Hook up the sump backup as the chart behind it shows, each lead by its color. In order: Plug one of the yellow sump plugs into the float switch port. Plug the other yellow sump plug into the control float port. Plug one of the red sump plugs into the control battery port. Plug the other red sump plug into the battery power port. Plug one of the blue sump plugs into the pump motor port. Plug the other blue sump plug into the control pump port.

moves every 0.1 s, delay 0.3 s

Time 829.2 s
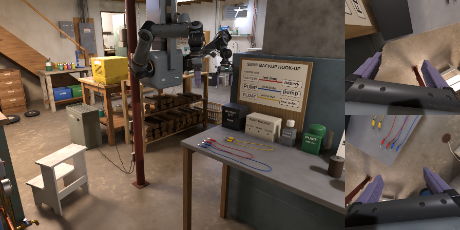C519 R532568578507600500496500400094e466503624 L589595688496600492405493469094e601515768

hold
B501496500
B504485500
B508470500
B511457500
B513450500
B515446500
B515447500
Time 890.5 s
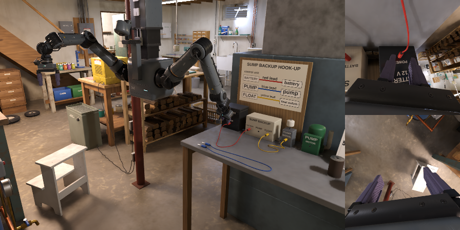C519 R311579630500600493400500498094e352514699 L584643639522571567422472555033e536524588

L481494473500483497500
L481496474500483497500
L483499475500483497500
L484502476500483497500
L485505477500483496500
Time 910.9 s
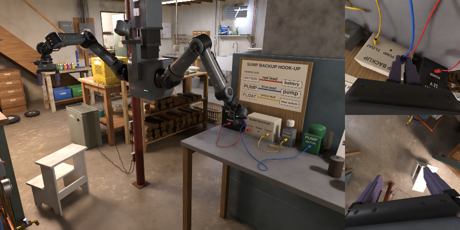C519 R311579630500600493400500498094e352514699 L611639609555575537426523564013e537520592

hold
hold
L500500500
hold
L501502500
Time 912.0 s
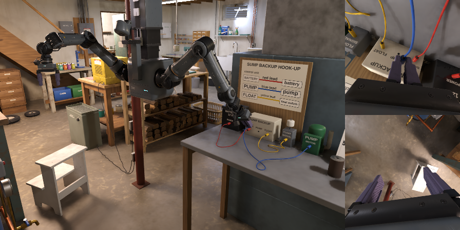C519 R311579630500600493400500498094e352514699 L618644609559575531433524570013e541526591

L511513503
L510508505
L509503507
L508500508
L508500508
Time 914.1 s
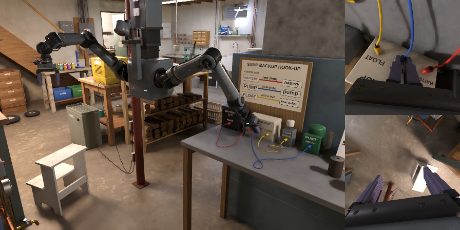C519 R310579630500600493400500498094e352514699 L631654616558575530433524570013e550538589

L499499499
L498500498
hold
hold
L499500499500500500520
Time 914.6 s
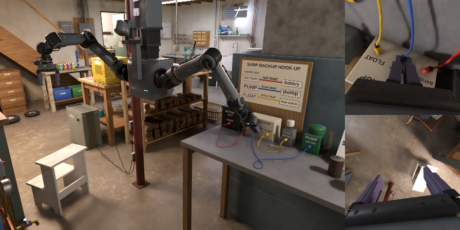C519 R311579630500600493400500498094e352514699 L631654616560574532433524570013e550538588

hold
hold
hold
hold
hold
L498498499
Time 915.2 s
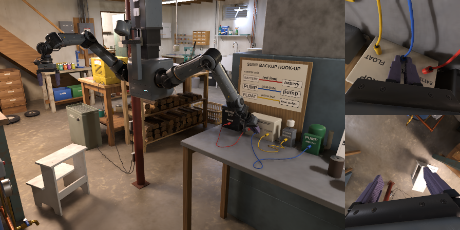C519 R311579630500600493400500498094e352514699 L631654616560573532433524570028e550538588

L496495498
L491489495
L486483492
L481479487500500501540e485475505
L477476484500500500540e482473506
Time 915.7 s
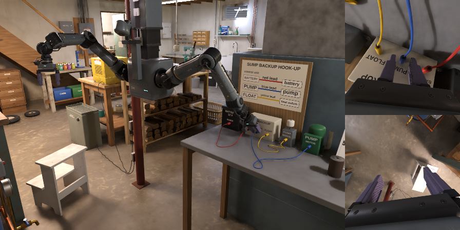C519 R311579630500600493400500498094e352514699 L630652615560573532433524570033e548535588

L474476482500500500540
L471477480500500500540
L472477479500500500540
L473478480500500500540
L478482484501500500527
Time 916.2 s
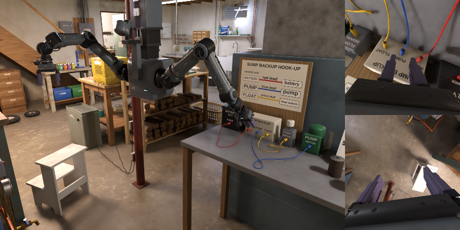C519 R311579630500600493400500498094e352514699 L617640607560574531433524570045e537521591

L485489489
L492494494
hold
hold
L500500500
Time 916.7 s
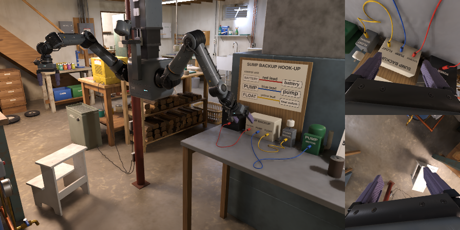C519 R311579630500600493400500498094e352514699 L605630599560573532433524571094e527514593

hold
hold
hold
hold
hold
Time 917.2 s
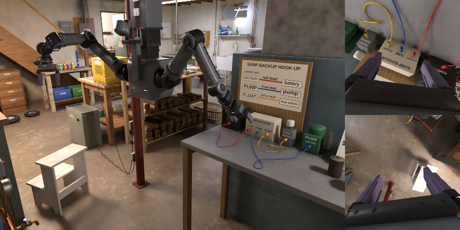C519 R311579630500600493400500498094e352514699 L604630599560573532433524571094e527514593

hold
hold
hold
hold
hold
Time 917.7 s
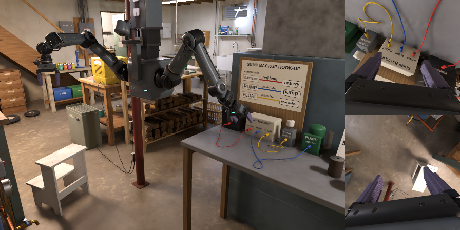C519 R311579630500600493400500498094e352514699 L604630599560573532433524571094e527514593

done
